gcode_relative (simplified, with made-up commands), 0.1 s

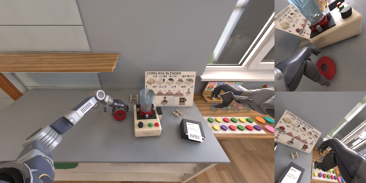R 483 -322 332, 33 -2 -94, 94 -10 33, 38, tips 15 20 124, 24 74 126, 6 74 125, -10 40 66, -22 39 60. L 578 193 48, 0 0 -100, -50 87 0, 96, tips 15 12 123, 24 -106 124, 6 -106 125, -10 -40 66, -21 -40 60. Base. Head 6 39. Camera 118 9 655, 77 9 -64, 11 -99 0

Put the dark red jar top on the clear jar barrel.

T1 G91 G1 X0.0 Y0.0 Z0.0 A0.0 B0.0 C0.0 S38.2
T2 G91 G1 X0.7 Y2.4 Z-4.3 A0.0 B0.0 C0.3 S95.6
